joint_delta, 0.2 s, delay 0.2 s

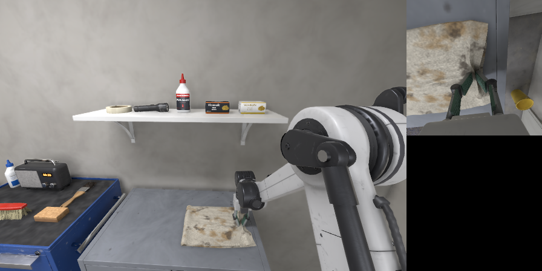R joints -5 35 138 0 90 4, 662 54 54, 0 -1 -100, 2 -100 1, 8. Torso joints 330. Base. Head 3 18. Camera 72 205 691, 95 5 -31, 5 -100 0

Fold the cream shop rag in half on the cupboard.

R498506507504500502496 B500500500
